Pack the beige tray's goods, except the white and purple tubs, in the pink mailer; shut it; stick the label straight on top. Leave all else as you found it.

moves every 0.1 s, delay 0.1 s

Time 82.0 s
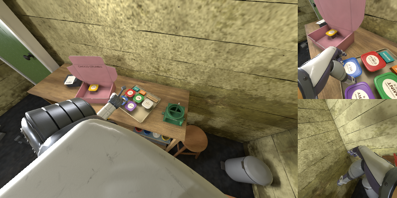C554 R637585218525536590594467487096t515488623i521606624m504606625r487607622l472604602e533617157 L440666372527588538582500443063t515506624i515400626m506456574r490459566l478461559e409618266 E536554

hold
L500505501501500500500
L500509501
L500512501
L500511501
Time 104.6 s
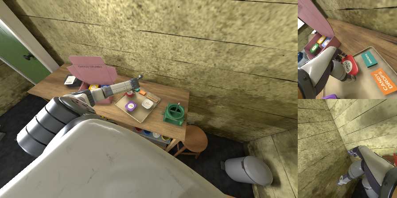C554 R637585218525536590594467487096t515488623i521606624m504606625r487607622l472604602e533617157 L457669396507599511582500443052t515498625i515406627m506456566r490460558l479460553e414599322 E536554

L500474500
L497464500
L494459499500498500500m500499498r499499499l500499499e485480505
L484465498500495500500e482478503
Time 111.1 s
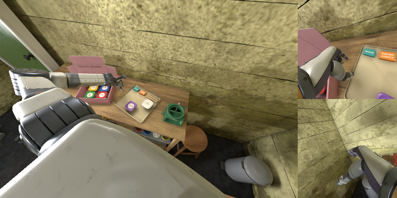C554 R637585218525536590594467487096t515488623i521606624m504606625r487607622l472604602e533617157 L444657395521598499512496401030t515484624i515422625m506457575r490460567l479461560e389566318 E536554

L527505520501526499500
L526504519501525499500
L524504518501524499500
L524505518501524499500
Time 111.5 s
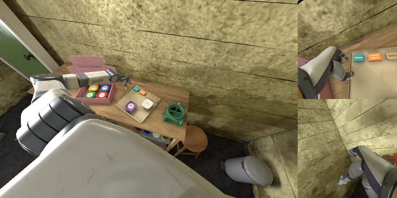C554 R637585218525536590594467487096t515488623i521606624m504606625r487607622l472604602e533617157 L456659404521597491471497404030t515484624i515422625m506457575r490460567l479461560e398577325 E536554

L525506517501525499500
L522511514501521499500
L517516511501516499500
L510520506501510499500
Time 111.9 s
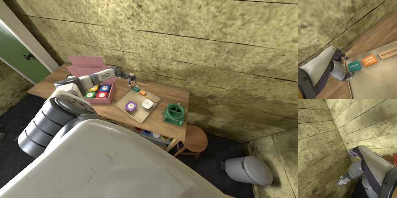C554 R637585218525536590594467487096t515488623i521606624m504606625r487607622l472604602e533617157 L466663411519597485442499418030t515484624i515422625m506457575r490460567l479461560e413589330 E536554

L504522502
L500519500
L500512500
L500506500
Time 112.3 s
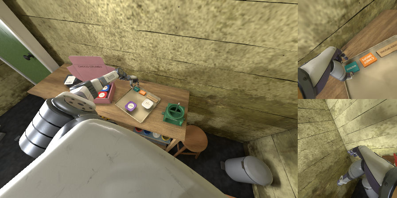C554 R637585218525536590594467487096t515488623i521606624m504606625r487607622l472604602e533617157 L468670412519597484437500422030t515484624i515422625m506457575r490460567l479461560e419593330 E536554

hold
hold
L499500500500501500500
hold
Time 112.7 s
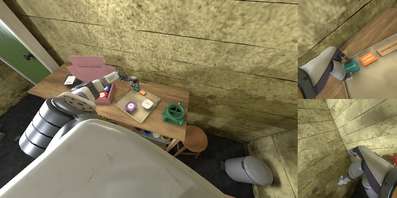C554 R637585218525536590594467487096t515488623i521606624m504606625r487607622l472604602e533617157 L468672412519597485437500422030t515484624i515422625m506457575r490460567l479461560e420594330 E536554

hold
L501503500
L500507501
L500512501
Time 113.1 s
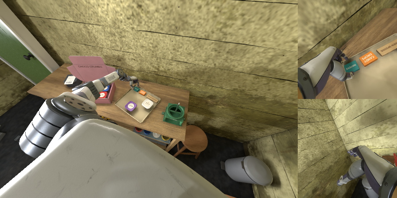C554 R637585218525536590594467487096t515488623i521606624m504606625r487607622l472604602e533617157 L467672412519597485437500422030t515484624i515422625m506457575r490460567l479461560e420594330 E536554

L500515500
L500514500
L500510500
L500506500
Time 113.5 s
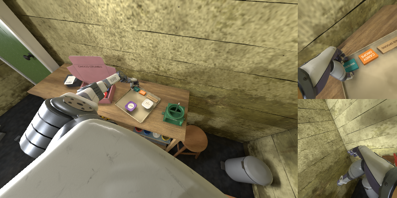C554 R637585218525536590594467487096t515488623i521606624m504606625r487607622l472604602e533617157 L467678412519597484437500423030t515484624i515422625m506457575r490460567l479461560e425597331 E536554

hold
hold
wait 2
Lt500493500i500506500
Lt500488500i500512500
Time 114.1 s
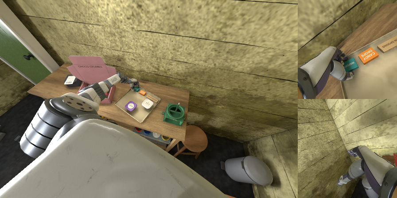C554 R637585218525536590594467487096t515488623i521606624m504606625r487607622l472604602e533617157 L468679412519597484437500422030t515484624i515422625m506457575r490460567l479461560e427598331 E536554

hold
Lt500497500i500502500m500500499r500500499
Lt500494498i501506498m500500497r500500497l500500498
Lt501493498l501500497
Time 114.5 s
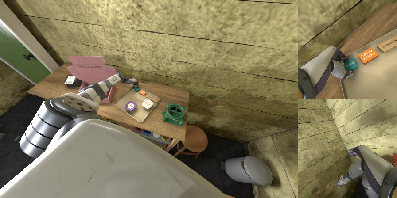C554 R637585218525536590594467487096t515488623i521606624m504606625r487607622l472604602e533617157 L467679412519597485437500422022t515478625i515427625m506457574r490460566l479461559e426598331 E536554

Lt501490498i501510498m500500497r500500497
Lm500500497r500500497l501499497
Lm500500497r500500497
Lm500500497r500500497l500500498
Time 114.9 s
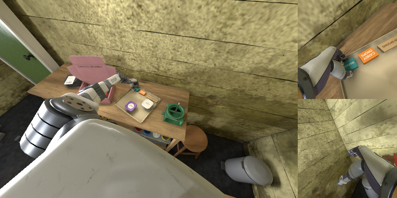C554 R637585218525536590594467487096t515488623i521606624m504606625r487607622l472604602e533617157 L467679412519597484437500422021t515478624i515428625m506456570r490460562l479460555e426598331 E536554

Lm500500497r500500497l500500498
L500499500
L500496500m500500497r500499497l500499498
L499492501e492493501
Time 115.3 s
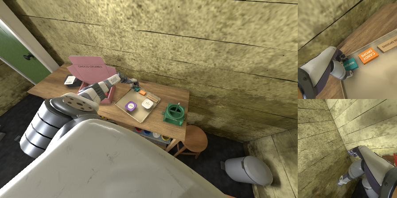C554 R637585218525536590594467487096t515488623i521606624m504606625r487607622l472604602e533617157 L468679412519597484437500422021t515478624i515428625m506456567r490460559l479460553e426598331 E536554

L499482500m500500497l500499498
L500471500
L498462498500499500500m500499498r500499499l500499499
L496458496500497500500
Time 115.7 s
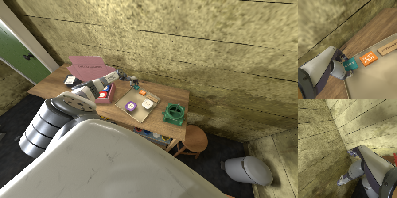C554 R637585218525536590594467487096t515488623i521606624m504606625r487607622l472604602e533617157 L467668412519597485437500422021t515478624i515428625m506456563r490459557l478459551e417591330 E536554

L490465489500491500500
L484475483500486499500m500499500r499499499
L480487478501483498500
L478496475501481498500
